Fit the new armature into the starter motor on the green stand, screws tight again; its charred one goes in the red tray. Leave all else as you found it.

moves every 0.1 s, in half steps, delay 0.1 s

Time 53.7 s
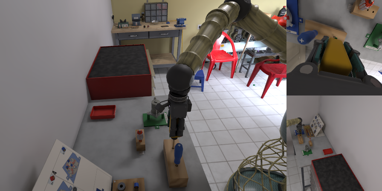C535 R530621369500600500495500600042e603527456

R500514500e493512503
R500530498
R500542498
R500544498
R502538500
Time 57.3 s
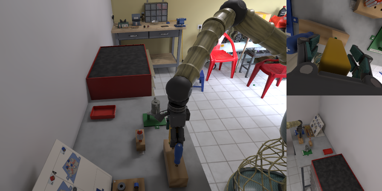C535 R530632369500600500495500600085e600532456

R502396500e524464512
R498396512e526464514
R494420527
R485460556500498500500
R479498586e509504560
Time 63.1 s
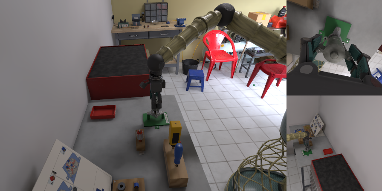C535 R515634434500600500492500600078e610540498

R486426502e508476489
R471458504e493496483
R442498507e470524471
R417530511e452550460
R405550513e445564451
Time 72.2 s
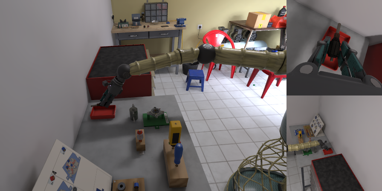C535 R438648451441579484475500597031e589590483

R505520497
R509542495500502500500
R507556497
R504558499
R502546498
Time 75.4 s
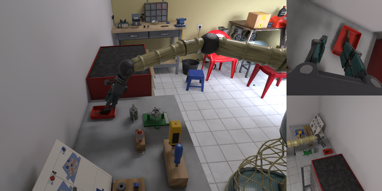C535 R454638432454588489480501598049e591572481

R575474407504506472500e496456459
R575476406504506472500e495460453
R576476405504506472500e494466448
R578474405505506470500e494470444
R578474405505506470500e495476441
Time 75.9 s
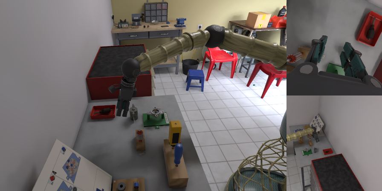C535 R474631407477597496487501599049e591561470

R576474405504506472500e493480438
R573478408504504472500e495484439
R563486423504504476500e494492446
R548500441503504482500e494502461
R528518466502502488500
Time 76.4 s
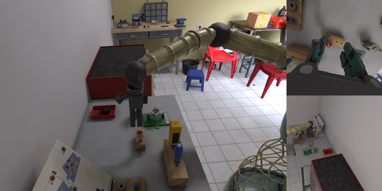C535 R491626387496600500491500600049e590557458

R512528486
R503520494
hold
hold
hold
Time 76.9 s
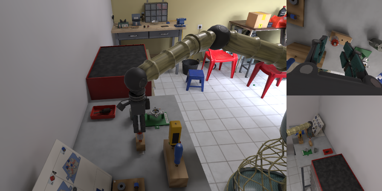C535 R493630383500600500492500600049e589559454

R500520502500500500508
R499540504
R500562502
R500574500e491540507
R500566500
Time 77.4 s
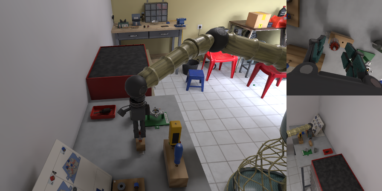C535 R493643384500600500492500600057e587564455

R500550502
R502524500
R502506498
hold
hold
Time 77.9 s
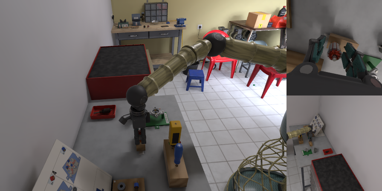C535 R493649384500600500491500600057e586568455

R500500500500500500460
R500498500500500500460
R500498500500500500460
R502500500500500500460
hold
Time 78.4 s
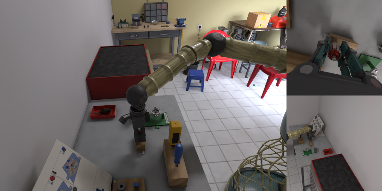C535 R493649384500600500492500600030e586568455

hold
R500496498
R500478498
R500452500
R503420509e512464512
R509402520e516454525
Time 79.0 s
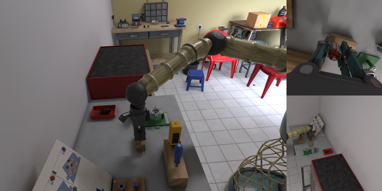C535 R493643384500600500491500600030e588563456

R522422552e522452554
R534452582e529456586
R544476608e538464609
R550484621e544468618
R554486624e550474619
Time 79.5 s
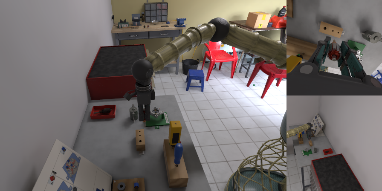C535 R501628404499600500492500600030e597551480

R552488621e553478612
R546494608e550486595
R538504591e543496577
R525522559
R512532528
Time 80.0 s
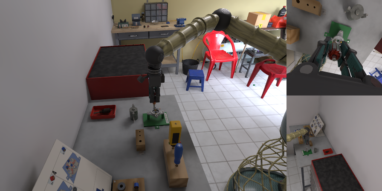C535 R514627432500600500492500600030e609548503

R503524507
hold
hold
hold
R500516500
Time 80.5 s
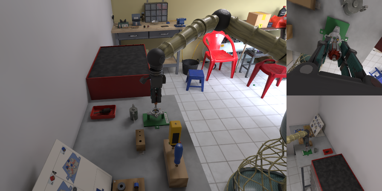C535 R515631434500600500492500600030e609549504

R500532500
R500542498e493522503
R500544498e491528505
R502546500e491522503
R500542500e494516501
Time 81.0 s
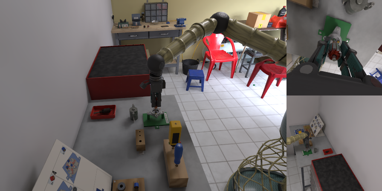C535 R514641434500600500492500600030e607554505

R500534498
R500522498
R502508500
R502500500
hold
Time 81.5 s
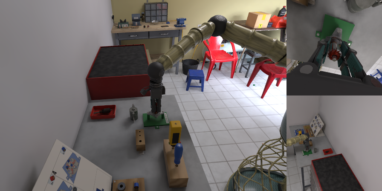C535 R515648434500600500492500600030e606557504

hold
R500500500500500500540
R500500500500500500540
R500500500500500500540
R500500498500500500540
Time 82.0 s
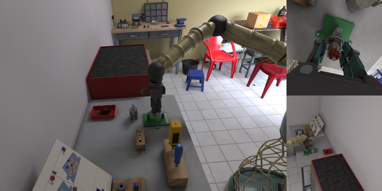C535 R515648434500600500492500600053e606557504

R500498498500500500527
hold
hold
hold
R500490500
R500470500
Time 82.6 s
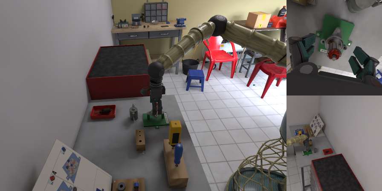C535 R514648434500600500492500600100e606557504

R498446500e510480502
R496428499e510476500
R477438503
R450468506
R422500510e464528456
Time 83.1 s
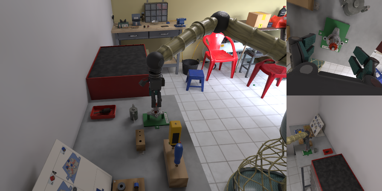C535 R511633435500600500492500600100e606552501

R394518516e451550440
R390528515e448556429
R401532513e451556426
R430534509e464548444
R463538504e480536471
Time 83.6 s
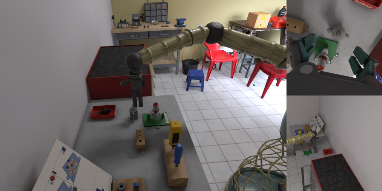C535 R485638439501600500492501600100e593566484

R486532502
R496516499
hold
hold
hold
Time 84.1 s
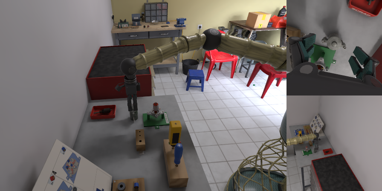C535 R481644439500600500491500600100e592569482

hold
R500516500
R500532500
R500554500
R500564500
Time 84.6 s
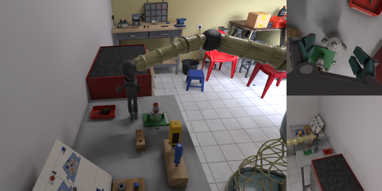C535 R481649439500600500491500600100e591572482

R502556498e493532503
R500540500
R500520500
hold
hold
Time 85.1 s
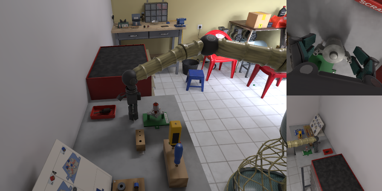C535 R481660439500600500491500600100e591577482

hold
R500500500500500500460
R500500500500500500460
R500498500500500500460
R502498500500500500460
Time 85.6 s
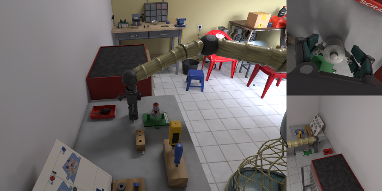C535 R481660439500600500491500600079e591577482

R500496500500500500490
R500478500500500500490
R502452498500500500490
R515414496e514454514
R531386495e524436528
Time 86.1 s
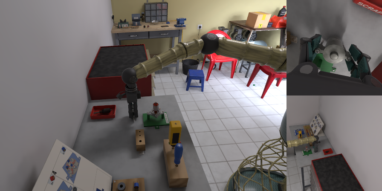C535 R482653439500600500492500600078e592571484

R552382494
R575392489
R593408486e554422559
R603424486e557434564
R593444486e551448552
